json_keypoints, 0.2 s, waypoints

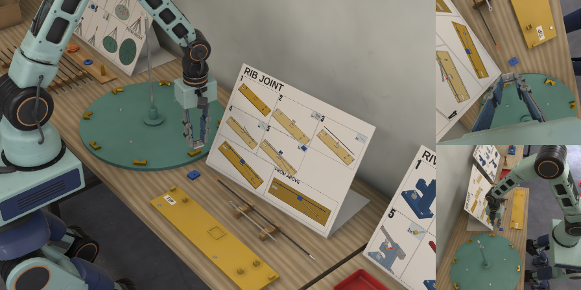R 447 -83 109, 0 1 -100, -99 17 0, 29. Base. Camera -412 -1257 1217, 49 62 -62, 78 -62 0
{"arm": {"points": [446.8, -83.6, 229.0, 471.4, -87.1, 109.0, 423.1, -78.8, 108.9]}, "base": [0.0, 0.0, 0.000]}

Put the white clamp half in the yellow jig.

{"arm": {"points": [397.4, -184.2, 216.9, 403.6, -192.3, 96.9, 388.4, -177.4, 97.0]}, "base": [-0.6, 0.2, 0.000]}
